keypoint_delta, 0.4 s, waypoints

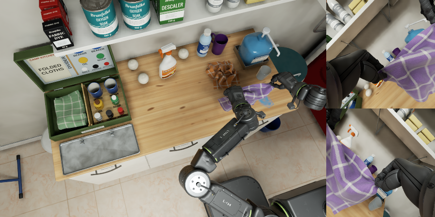R 499 890 478, -19 92 35, -45 -40 80, 0, tips 13 30 104, 17 38 104, 5 39 105, -10 39 102, -23 40 92. L 312 890 421, -4 92 40, 8 40 -91, 0, tips 13 -28 104, 18 -40 105, 2 -39 106, -11 -38 102, -23 -40 92. Base. Camera 2077, 1 93 37, 100 -1 0

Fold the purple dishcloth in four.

R500500500t504524489i499487494m499493496r500500500l500501500 L501501501t504474488i498516492m502509495r500500500l499500500 B500499500
